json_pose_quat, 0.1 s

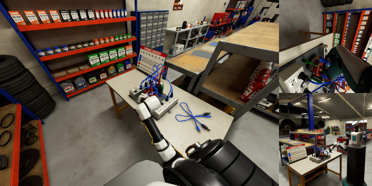R 468 -338 180, 32 -66 -68, 84 54 -12, 2, tips 18 34 106, 18 59 108, 6 45 63, -10 43 56, -22 42 51. Base. Head -30 42. Camera 64 -45 725, 64 -37 -67, -50 -87 0
{"arm": {"position": [0.468, -0.338, 0.180], "rotation": [0.318, 0.419, 0.816, -0.238], "gripper": 0.002, "thumb": [0.018, 0.034, 0.106], "index": [0.018, 0.059, 0.108], "middle": [0.006, 0.045, 0.063], "ring": [-0.010, 0.043, 0.056], "little": [-0.022, 0.042, 0.051]}, "base": [0.000, 0.000, 0.000], "head": [-0.523, 0.735]}

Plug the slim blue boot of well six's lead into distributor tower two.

{"arm": {"position": [0.522, -0.336, 0.191], "rotation": [0.362, 0.438, 0.795, -0.213], "gripper": 0.000, "thumb": [0.021, 0.056, 0.091], "index": [0.024, 0.036, 0.092], "ring": [-0.010, 0.044, 0.055], "little": [-0.021, 0.042, 0.051]}}
